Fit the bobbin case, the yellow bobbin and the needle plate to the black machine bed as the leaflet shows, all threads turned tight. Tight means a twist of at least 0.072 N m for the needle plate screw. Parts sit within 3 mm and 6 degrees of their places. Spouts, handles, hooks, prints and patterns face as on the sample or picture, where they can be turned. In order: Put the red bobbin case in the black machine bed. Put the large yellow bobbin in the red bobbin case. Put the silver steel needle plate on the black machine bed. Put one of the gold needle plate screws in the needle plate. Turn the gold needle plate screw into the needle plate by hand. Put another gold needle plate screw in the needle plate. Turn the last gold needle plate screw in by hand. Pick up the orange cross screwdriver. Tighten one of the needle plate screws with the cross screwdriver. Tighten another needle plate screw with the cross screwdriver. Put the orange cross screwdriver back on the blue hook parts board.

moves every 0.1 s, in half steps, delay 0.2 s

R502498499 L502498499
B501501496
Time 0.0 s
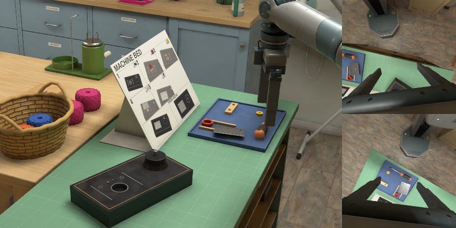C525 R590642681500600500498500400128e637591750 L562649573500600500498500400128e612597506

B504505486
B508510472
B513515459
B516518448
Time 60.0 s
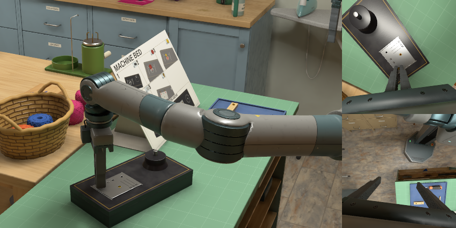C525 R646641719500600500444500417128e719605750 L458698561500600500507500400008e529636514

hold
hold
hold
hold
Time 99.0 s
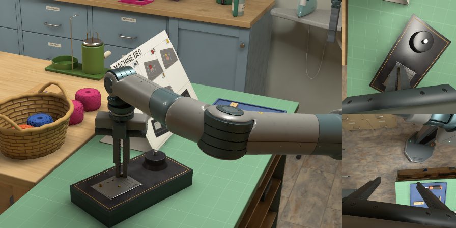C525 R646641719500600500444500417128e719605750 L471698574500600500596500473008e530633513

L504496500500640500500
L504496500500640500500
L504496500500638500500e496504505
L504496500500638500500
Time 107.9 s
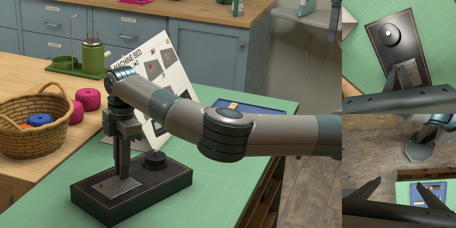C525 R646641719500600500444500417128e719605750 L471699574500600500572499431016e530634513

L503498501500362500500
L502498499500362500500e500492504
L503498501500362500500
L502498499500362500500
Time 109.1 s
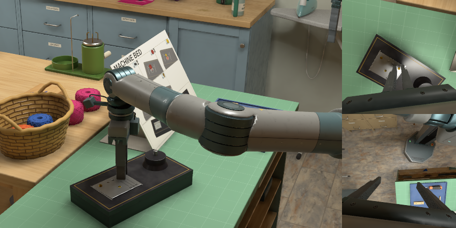C525 R646641719500600500444500417128e719605750 L471698574501600500487500599016e531630514

L502498499498362501500e501488506
L502498499500362500500
L502498499500362500500
L502498499500362500500
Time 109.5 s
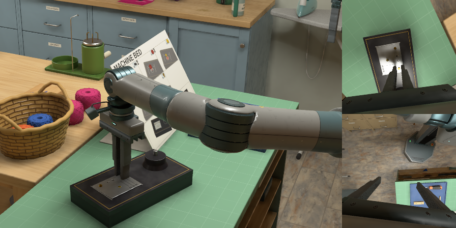C525 R646641719500600500444500417128e719605750 L471698574500600500418500557016e531628514

L502498499500362500500e501488506
L502498499500370500485
L503496498500406500500
L504496500500454500500
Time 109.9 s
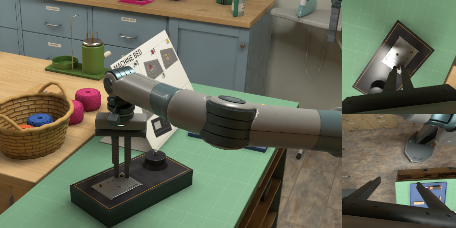C525 R646641719500600500444500417128e719605750 L471699574500600500402500480008e532627514

L504496500500524500500
L504496500500584500500
L504496500500622500500
L504496500500636500500e496504505
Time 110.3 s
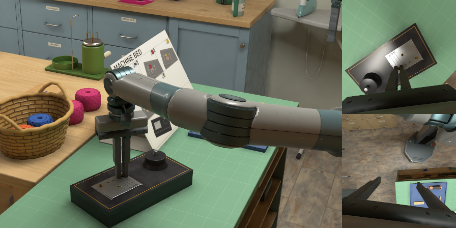C525 R646641719500600500444500417128e719605750 L471699574500600500402500479008e532627514

L504496500500638500500
L504496500500640500500
L503496501500640500500
L503496501500640500500
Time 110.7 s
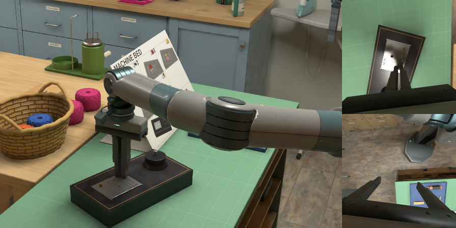C525 R646641719500600500444500417128e719605750 L471699574500600500417500556008e531628514

L503496501500640500500e496508505
L503496501500640500500
L503496501500640500500
L503496501502640499500e498504504
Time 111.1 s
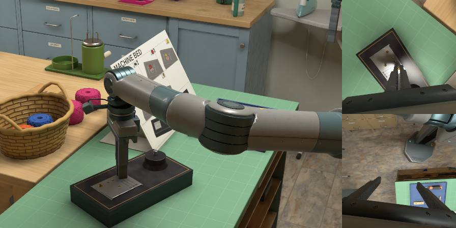C525 R646641719500600500444500417128e719605750 L471699574500600500486500599008e531630514

L503496501502640499500
L503496501502638499500
L503496501500638500500
L503496501500640500500
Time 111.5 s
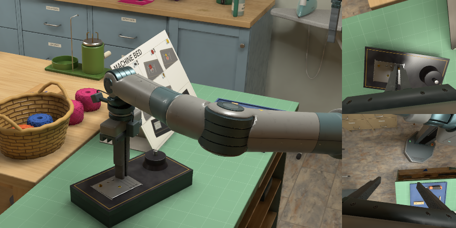C525 R646641719500600500444500417128e719605750 L471699574500600500564500577008e531631513

L503496501500640500500e498504504
L503496501500640500500
L503496501500638500500
L503496501502640499500
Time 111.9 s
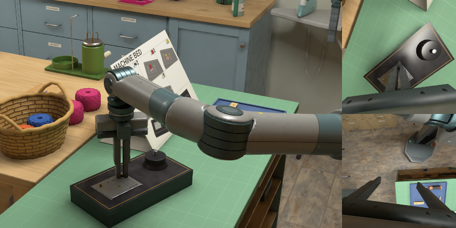C525 R646641719500600500444500417128e719605750 L471699574500600499600500504008e530633513

L503496501502640499500e498504504
L504496500502640499500
L504496500500638500500
L504496500500638500500
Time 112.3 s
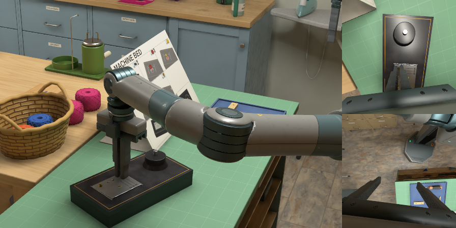C525 R646641719500600500444500417128e719605750 L471699574500600500570500429008e530634513

L504496500500640500500e498504504
L504496500500640500500
L503496501500640500500
L503496501500632500500
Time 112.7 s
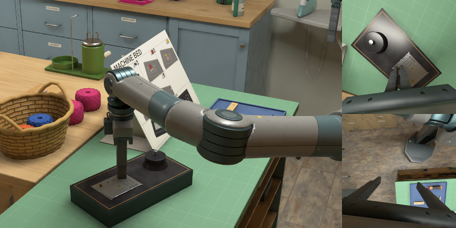C525 R646641719500600500444500417128e719605750 L471699574500600500494500400008e530635513

L504496500500592500500
L504496500500548500500
Le499492505
hold
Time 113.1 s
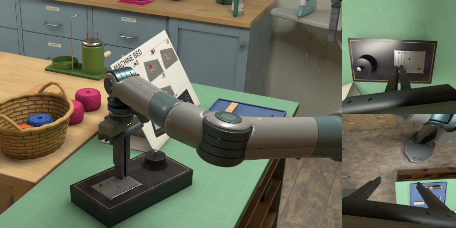C525 R646641719500600500444500417128e719605750 L471699574500600500439500421008e530636513

hold
hold
hold
L504496500500496500510
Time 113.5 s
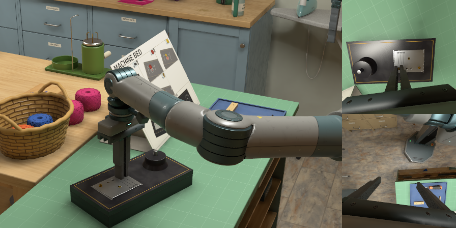C525 R646641719500600500444500417128e719605750 L471699574500600500437500422008e530635513

L504496500500486500507
L503496501500450500500
L502498499500408500500
L502500499500378500500
L502500499500366500500e499494505
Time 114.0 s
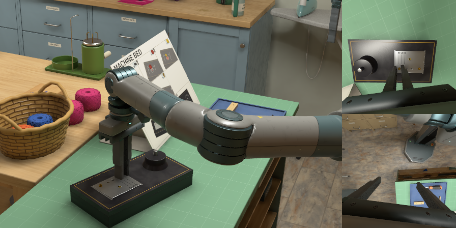C525 R646641719500600500444500417128e719605750 L471698574500600500451500413015e530635513

L502498499500364500500
L502496499500362500500
L502498499500362500500
L502498499500362500500e500492504
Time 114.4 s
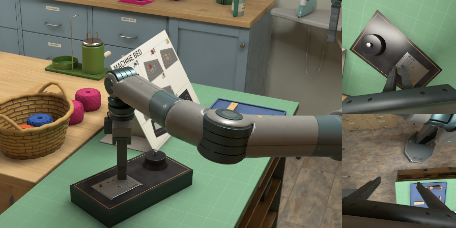C525 R646641719500600500444500417128e719605750 L471699574500600500527500404015e530634513

L502498499500362500500
L502498499500362500500
L503498501501362502500
L503498501501362502500e499490505
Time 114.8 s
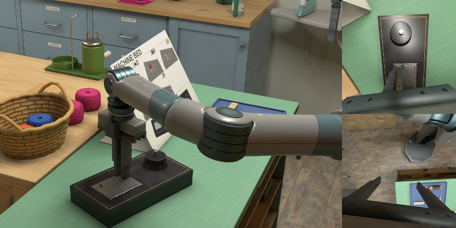C525 R646641719500600500444500417128e719605750 L471699574500600500589500455015e530633513

L502498499500362500500
L502496499500364500500
L502496499500364500500
L502496499500362500500e500490504
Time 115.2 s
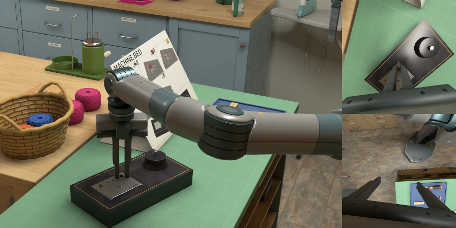C525 R646641719500600500444500417128e719605750 L471699574500600500594500535015e531632513

L502498499500362500500
L503498501500362500500
L503498501498362501500
L503498501498370501485e502490503
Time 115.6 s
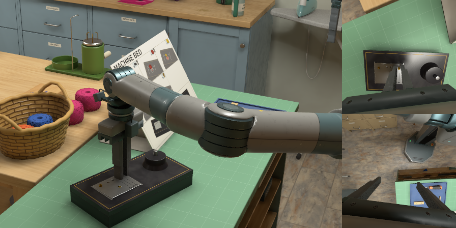C525 R646641719500600500444500417128e719605750 L471699574501600500538500592015e531631514

L502498499498406501500
L502498499500454500500
L502496499500526500500
L502496499500584500500
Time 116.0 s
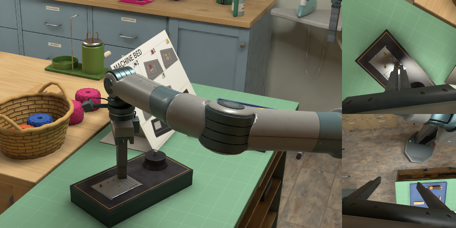C525 R646641719500600500444500417128e719605750 L471699574500600500471500596008e531630514

L502498499500622500500
L502498499501634502500e498506501
L502498499501638502500
L503498501500638500500
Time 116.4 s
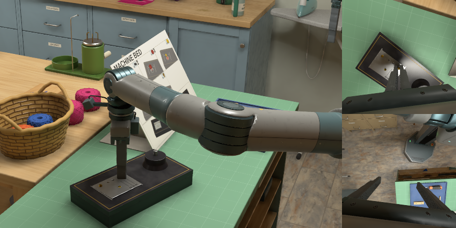C525 R646641719500600500444500417128e719605750 L471699574500600499518500598008e531631514

L503496501500640500500
L503496501500640500500e496504505
L503496501502640499500
L503498501502638499500
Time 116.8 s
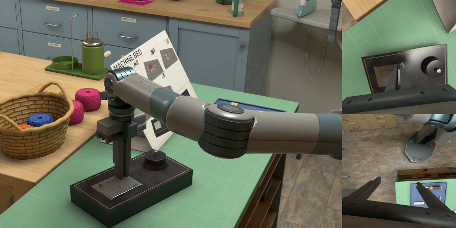C525 R646641719500600500444500417128e719605750 L471699574500600499585501553008e531632513

L503496501500638500500
L503496501500640500500e498504504
L503496501500640500500
L503496501500640500500
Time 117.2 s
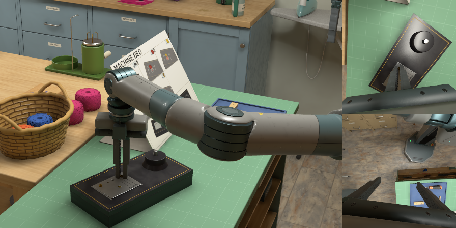C525 R646641719500600500444500417128e719605750 L471699574500600500596500474008e530634513

L504496500500638500500
L504496500500638500500e498502504
L504496500500640500500
L504496500500640500500
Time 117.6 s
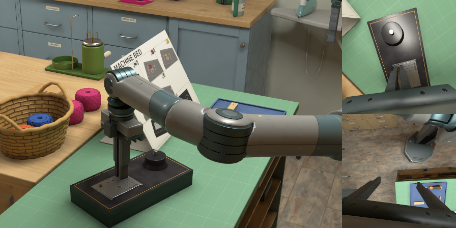C525 R646641719500600500444500417128e719605750 L471699574500600500545500411008e530635513

L504498500500640500500
L503498501500632500500
L502498499500594500500e497500506
hold
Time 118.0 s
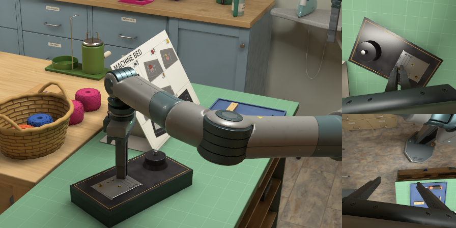C525 R646641719500600500444500417128e719605750 L471699574500600500465500406008e530636512

hold
L503498501
hold
hold
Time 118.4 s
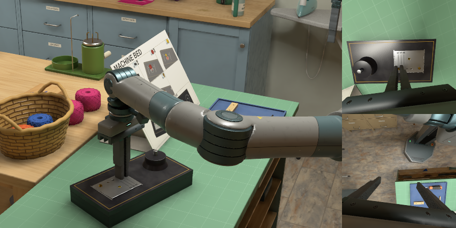C525 R646641719500600500444500417128e719605750 L471699574500600500438500421008e530635513

L503498501500502500510
hold
hold
hold
L502490499
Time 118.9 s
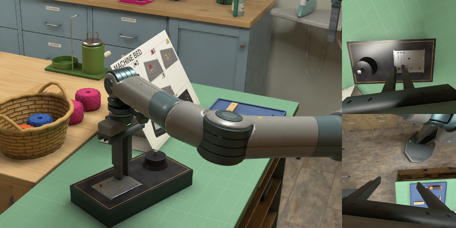C525 R646641719500600500444500417128e719605750 L471699574500600500437500422018e530635513

L502476499
L499458510502496499500
L497440527503488498500
L498428552507478496508
L502424578510468494500
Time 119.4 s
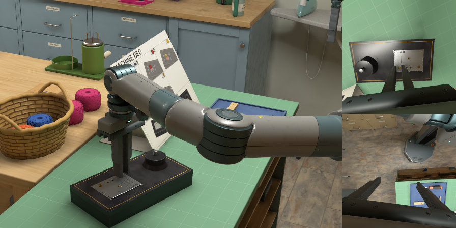C525 R646641719500600500444500417128e719605750 L471695575500600501438501421018e530633515

L520432593514462492506
L547450600516458491500e490476538
L573470596516456488508e499482514
L592484590515456486500
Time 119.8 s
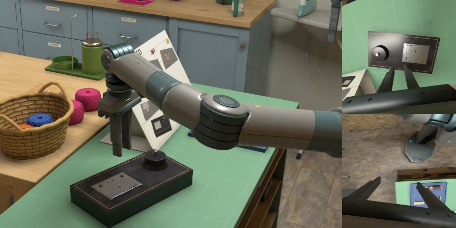C525 R646641719500600500444500417128e719605750 L472683588504600508454508411032e528629523

L601492585515456486500
L603496585514458485500
L603498585515458482500
L605498584515458482500e499498503
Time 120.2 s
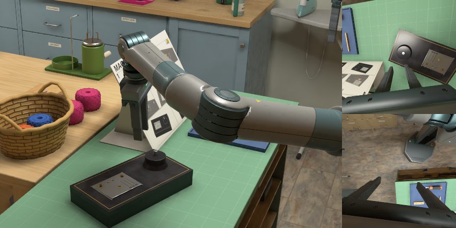C525 R646641719500600500444500417128e719605750 L487680604507598518480519404040e528627522

L605498584514458480500e500494504
L605496584514458480500e499492510
L605496584513460479500e496494516
L605496584512460477500e493496520
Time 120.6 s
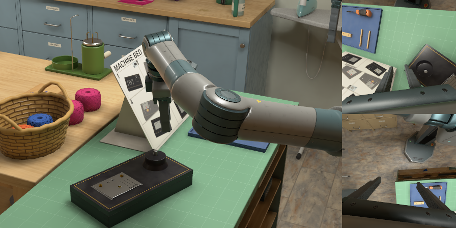C525 R646641719500600500444500417128e719605750 L504680619511596527507527404040e528626522

L605496584512460477500e494492525
L604498583511460475500e493490527
L604496583513462474500e493488532
L605496584512462472500e493486539
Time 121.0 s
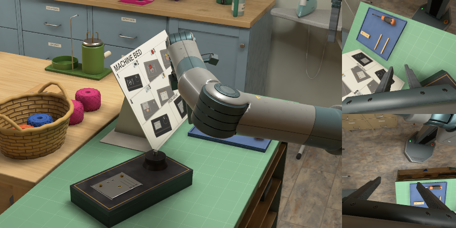C525 R646641719500600500444500417128e719605750 L522679634515592537534530411040e527624526

L605496584512462472500
L605496584509462472500
L602494584509464472500
L602494584510464469500e494478561
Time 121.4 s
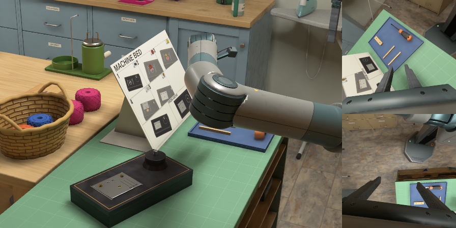C525 R646641719500600500444500417128e719605750 L539679649520586546558528423040e526622533

L604500578510466469500e497476562
L608512569510466469500
L604532550509466467500
L599556526508466465500
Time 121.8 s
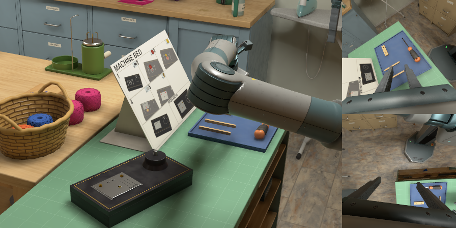C525 R646641719500600500444500417128e719605750 L557679663523580555577519439040e526617544

L586570500507470468500
L574574484505476474500
L556566481505484481500e488530512
L536554486
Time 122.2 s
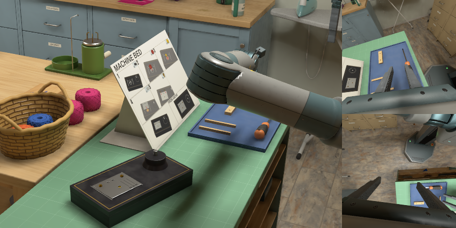C525 R646641719500600500444500417128e719605750 L573689668526573563590506456040e525618549

L518538492
hold
hold
L502500496
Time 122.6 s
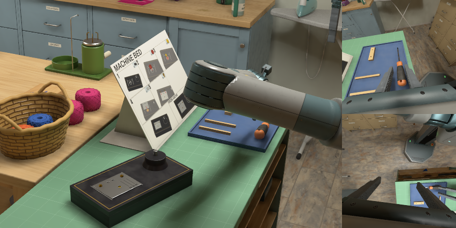C525 R646641719500600500444500417128e719605750 L579698666528571565592500461040e523623551

hold
hold
L502508499
L503516501
